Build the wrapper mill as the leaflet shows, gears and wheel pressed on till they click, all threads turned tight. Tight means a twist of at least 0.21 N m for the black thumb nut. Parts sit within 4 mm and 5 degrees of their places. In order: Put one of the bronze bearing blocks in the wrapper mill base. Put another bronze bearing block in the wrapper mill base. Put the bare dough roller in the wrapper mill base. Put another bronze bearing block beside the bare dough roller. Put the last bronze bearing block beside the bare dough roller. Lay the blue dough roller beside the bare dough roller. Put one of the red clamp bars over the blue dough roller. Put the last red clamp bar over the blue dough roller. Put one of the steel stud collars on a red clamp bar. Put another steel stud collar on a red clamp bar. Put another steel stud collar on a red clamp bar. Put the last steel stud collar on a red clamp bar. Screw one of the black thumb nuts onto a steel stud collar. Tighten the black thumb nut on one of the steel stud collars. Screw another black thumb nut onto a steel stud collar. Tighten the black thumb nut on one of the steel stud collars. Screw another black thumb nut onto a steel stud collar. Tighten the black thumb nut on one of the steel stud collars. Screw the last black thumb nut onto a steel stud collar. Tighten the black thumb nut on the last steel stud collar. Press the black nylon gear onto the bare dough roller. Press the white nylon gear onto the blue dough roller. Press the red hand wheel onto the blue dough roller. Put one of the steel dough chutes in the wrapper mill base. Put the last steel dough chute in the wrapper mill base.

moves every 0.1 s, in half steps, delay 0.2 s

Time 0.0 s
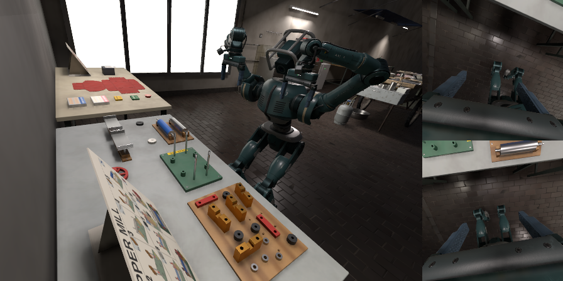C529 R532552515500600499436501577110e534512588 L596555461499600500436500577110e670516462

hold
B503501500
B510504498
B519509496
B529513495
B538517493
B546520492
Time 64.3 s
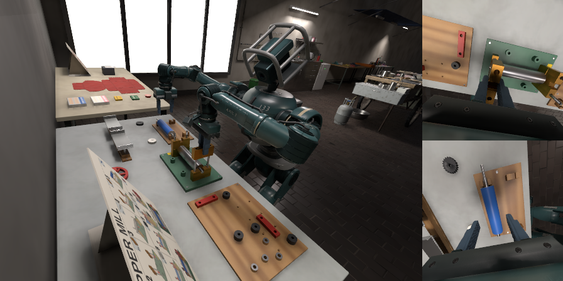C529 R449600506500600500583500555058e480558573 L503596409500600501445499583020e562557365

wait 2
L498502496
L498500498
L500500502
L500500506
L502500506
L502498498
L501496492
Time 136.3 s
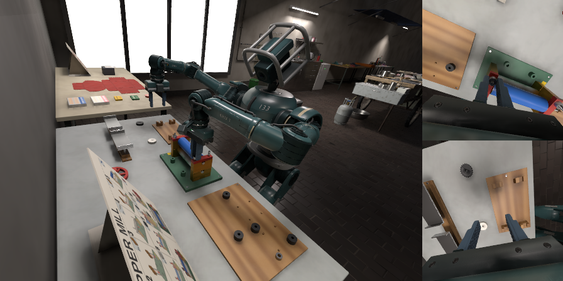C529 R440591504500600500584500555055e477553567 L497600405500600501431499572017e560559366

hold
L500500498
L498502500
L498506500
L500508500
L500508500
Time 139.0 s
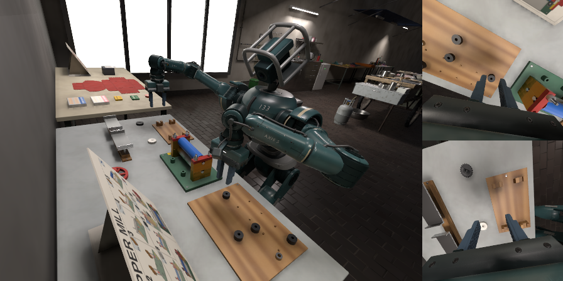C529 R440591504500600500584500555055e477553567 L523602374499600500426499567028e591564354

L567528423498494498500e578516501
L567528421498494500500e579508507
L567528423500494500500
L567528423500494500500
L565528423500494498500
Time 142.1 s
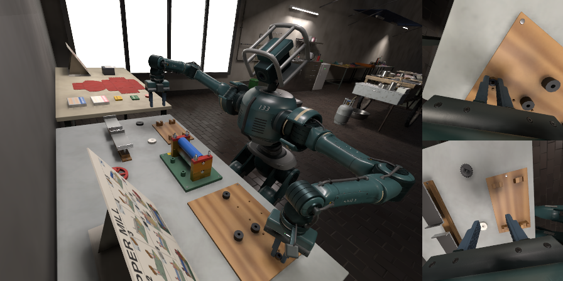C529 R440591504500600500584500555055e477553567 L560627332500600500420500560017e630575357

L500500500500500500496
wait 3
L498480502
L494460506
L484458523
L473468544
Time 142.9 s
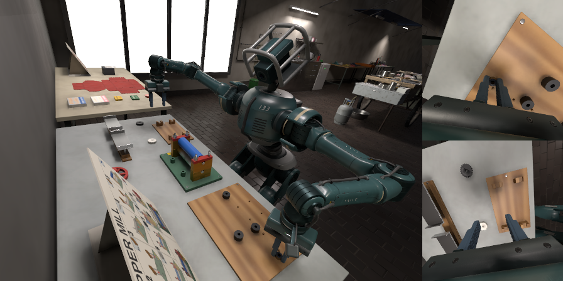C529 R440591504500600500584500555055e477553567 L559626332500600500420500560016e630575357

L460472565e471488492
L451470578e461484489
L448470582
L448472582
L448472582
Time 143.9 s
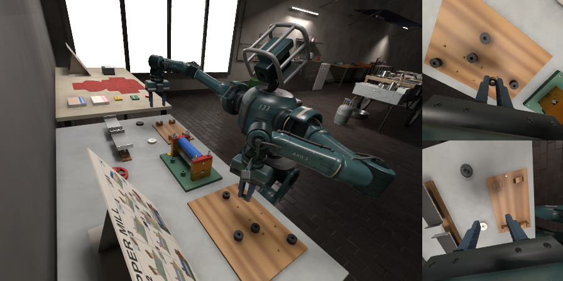C529 R440591504500600500584500555055e477553567 L536608369500600500420500560016e608568352

L448472582
L448470582502500502500
L448470582e420470526
L450472582e422468531
L453480573
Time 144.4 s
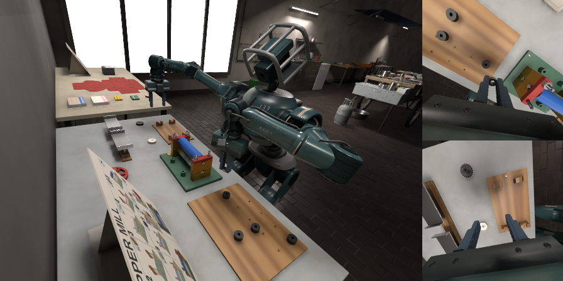C529 R440591504500600500584500555055e477553567 L521600392500600500420500560016e585562355

L458486565
L469492548
L482498529
L491500515
hold
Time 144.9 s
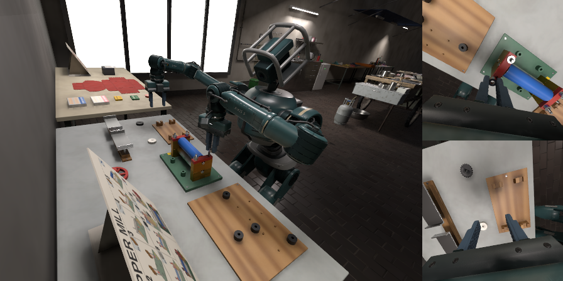C529 R440591504500600500584500555055e477553567 L510595411500600500420500560016e566556364

hold
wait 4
L500502500
L502506500
L502510500
L502510500
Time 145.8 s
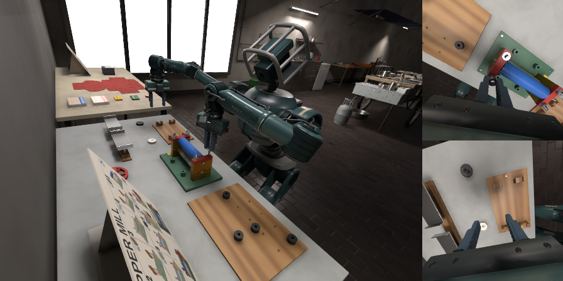C529 R440591504500600500584500555055e477553567 L508595413500600501420499560016e564555365

L502510500
L500512500
L500512500
L500510500
L500508500
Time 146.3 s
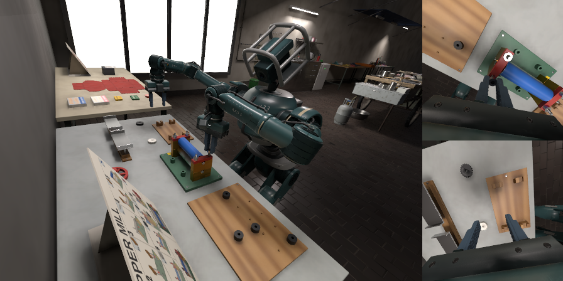C529 R440591504500600500584500555055e477553567 L509598413500600501420499560016e565557364

L500510500
L500510500
L500510500
L500510500
L500512500
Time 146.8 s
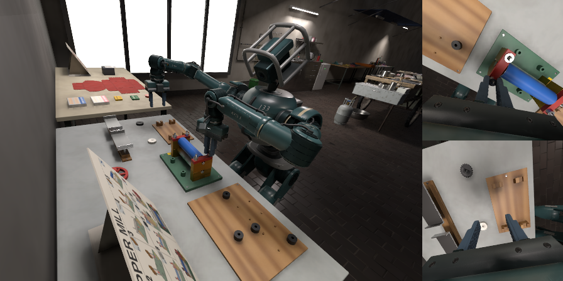C529 R440591504500600500584500555055e477553567 L509600413500600501420499560016e565558364

L500500500
hold
hold
hold
hold
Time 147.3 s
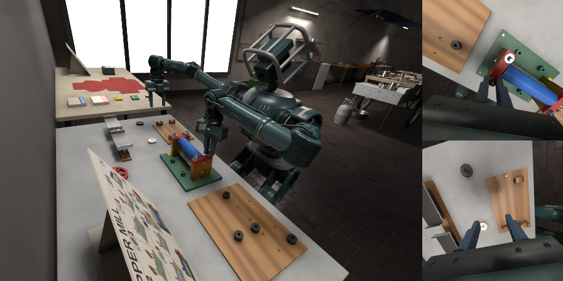C529 R440591504500600500584500555055e477553567 L509601413500600501420499560016e565559364

hold
L500500498
L498502496
L496502496
L498502500498498500500
L500502506
L502500504
L504498498
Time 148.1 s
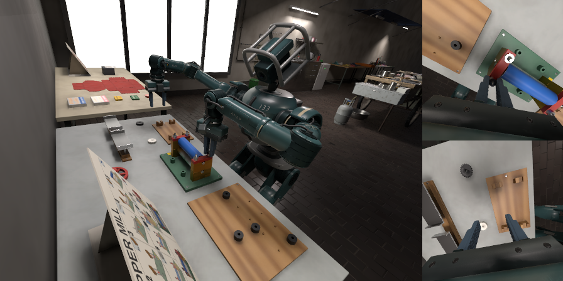C529 R440591504500600500584500555055e477553567 L509601413500600501420500559016e564559364

L502500494
hold
L500500498500500500500
L500502500
L500506500
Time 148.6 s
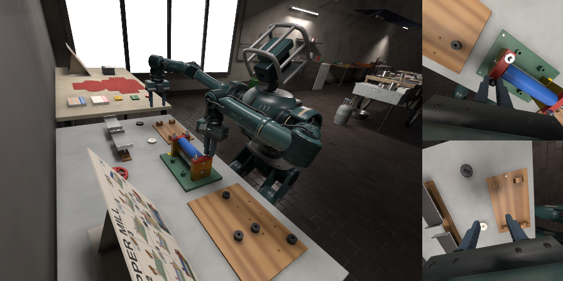C529 R440591504500600500584500555055e477553567 L509601413499600500419499559016e565559364

L500508500
L500508500
hold
hold
L500502500500500500512
L500500500
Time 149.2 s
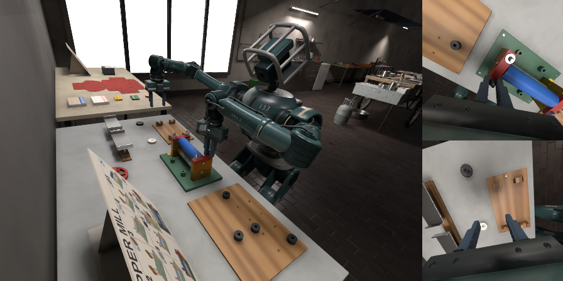C529 R440591504500600500584500555055e477553567 L509602413499600500419499559016e565559363

hold
hold
hold
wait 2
L500480500
L502460496500500500511
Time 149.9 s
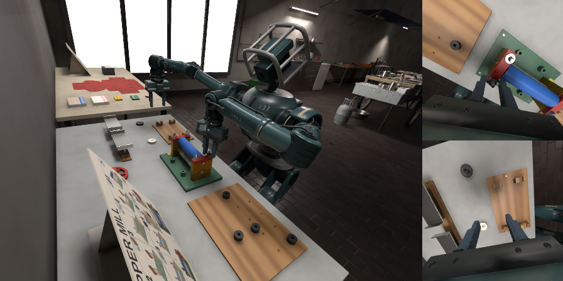C529 R440591504500600500584500555055e477553567 L509602413499600500420499559028e565559363

L511460485
L520474471
L525490460
L531506454
L533530452
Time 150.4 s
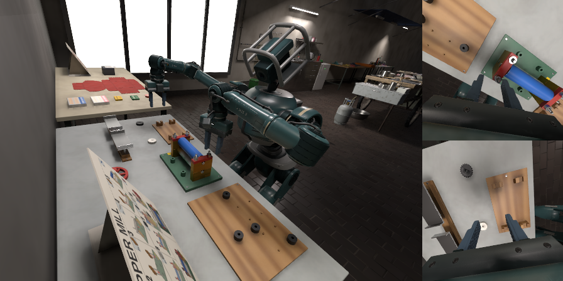C529 R440591504500600500584500555055e477553567 L512594408499600500419499559039e568556362

L533552450
L534564447e558532476
L536568445e563528480
L533560452e555530484
L527550458
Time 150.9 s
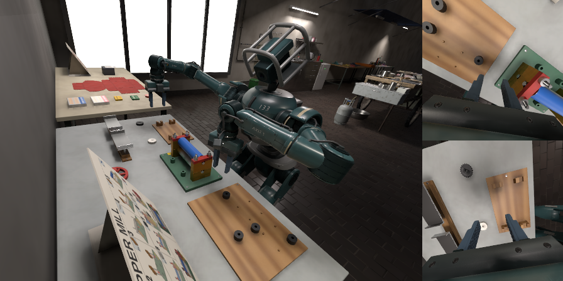C529 R440591504500600500584500555055e477553567 L521606394499600500420499559039e582563355

L520536471
L513524481498500498500
hold
L502504498
hold
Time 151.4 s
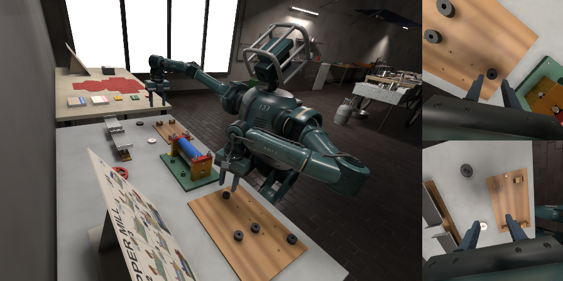C529 R440591504500600500584500555055e477553567 L527617386500600499420500559039e594569353

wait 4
L500514500502500500500
L500528500
L500534500
L500532500
L500526500
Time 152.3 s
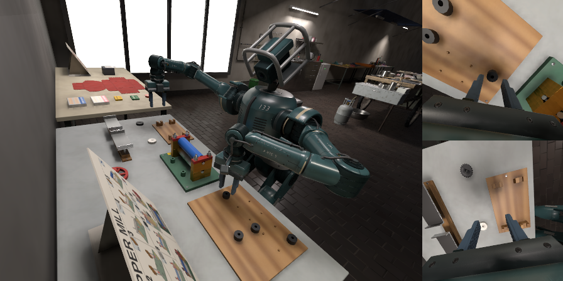C529 R440591504500600500584500555055e477553567 L527620385500600500419500559039e594571352

L500520500
hold
L500502500
L500500500500500500461
hold
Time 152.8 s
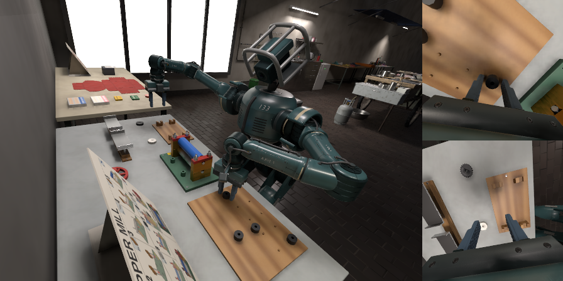C529 R440591504500600500584500555055e477553567 L527626385500600500419500559039e594574352

hold
hold
hold
hold
L498476502
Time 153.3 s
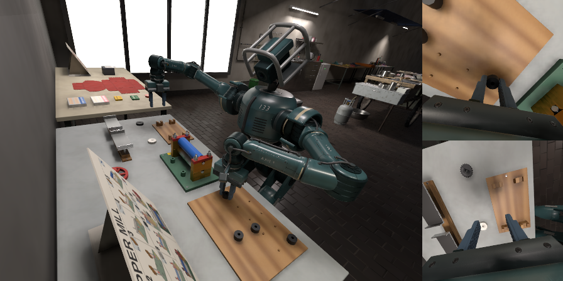C529 R440591504500600500584500555055e477553567 L527626385500600500419500559026e594574352

L494452506500498500500
L479438521500488500500
L462436537500478500500e447462512
L453432547500474500500
L450428554500472500500
